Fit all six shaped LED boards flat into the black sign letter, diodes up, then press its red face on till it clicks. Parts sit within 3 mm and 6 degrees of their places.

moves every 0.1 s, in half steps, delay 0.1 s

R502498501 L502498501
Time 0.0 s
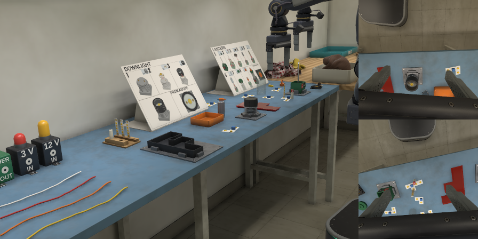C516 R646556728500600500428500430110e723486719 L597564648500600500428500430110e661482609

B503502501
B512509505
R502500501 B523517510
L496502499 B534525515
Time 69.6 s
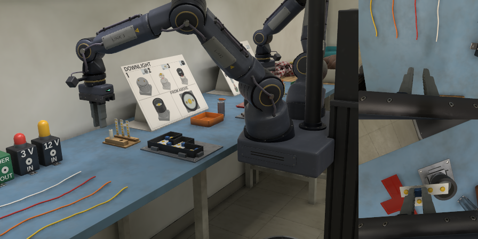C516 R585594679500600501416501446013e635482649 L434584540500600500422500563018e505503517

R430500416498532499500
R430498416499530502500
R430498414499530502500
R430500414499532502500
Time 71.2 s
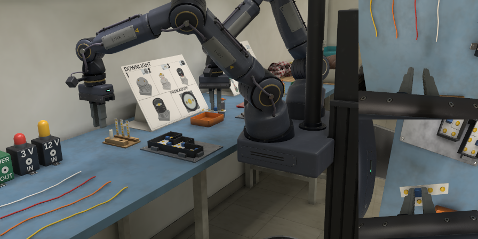C516 R525594606500600500406500534013e583487628 L434584540500600500422500563018e505503517

R432498417500530500500
R433500419500530500500
R432504417499528502500
R433510419499524502500
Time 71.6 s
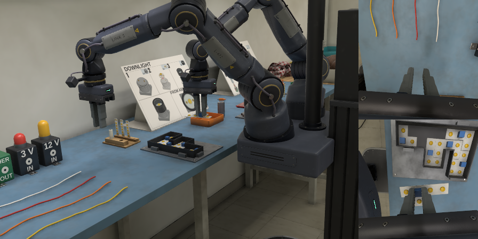C516 R510594588501600500416501554013e571494614 L434584540500600500422500563018e505503517

R435520422499520502500
R438534425499514502500
R451548439499506502500
R463558452
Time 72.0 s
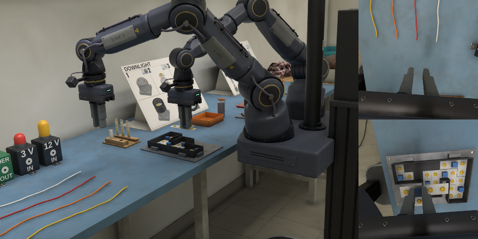C516 R497601572501600501422500563013e561507601 L434584540500600500422500563018e505502517

R479556471
R493544490
R500522500
hold
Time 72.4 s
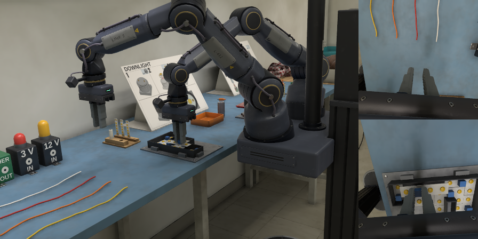C516 R494611568500600500422500563013e556514598 L434584540500600500422500563018e505502517

hold
hold
hold
hold
R504498501
hold
R504498501
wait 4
R502502501
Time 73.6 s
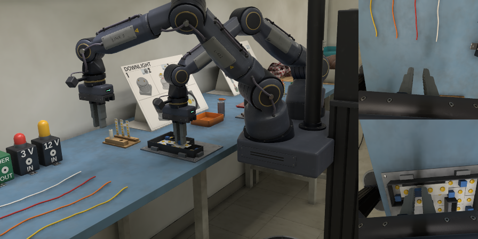C516 R494611568500600500422500562013e557514598 L434584540500600500422500563018e505502517

R502506501
R502508501
R502508501
R502510501
